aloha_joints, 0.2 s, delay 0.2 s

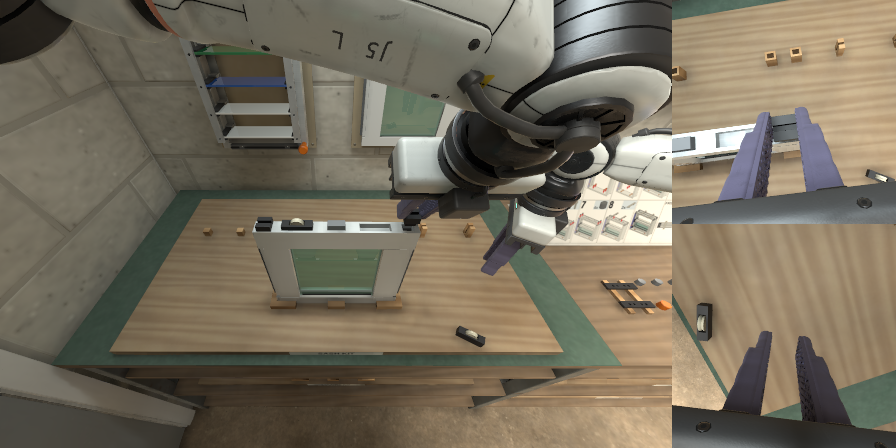R joints 108 63 -116 106 95 -79 -18, 440 -329 150, 1 0 -100, 86 -51 1, 25. L joints 124 -9 -97 92 -88 82 -79, 426 -124 316, 52 0 -85, -1 -100 0, 23. Torso joints 358. Base. Head 0 46. Camera 151 -1 568, 70 0 -72, -1 -100 0
[2.167, -0.159, -1.698, 1.613, -1.532, 1.432, -1.386, 0.18, 1.893, 1.093, -2.018, 1.854, 1.663, -1.373, -0.318, 0.19, 0.358, 0.000, 0.000, 0.000, -0.006, 0.800]

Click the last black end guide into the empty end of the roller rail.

[2.163, -0.158, -1.703, 1.618, -1.539, 1.425, -1.379, 0.00, 1.892, 1.094, -2.017, 1.853, 1.663, -1.373, -0.319, 0.19, 0.358, 0.000, 0.000, 0.000, -0.006, 0.800]
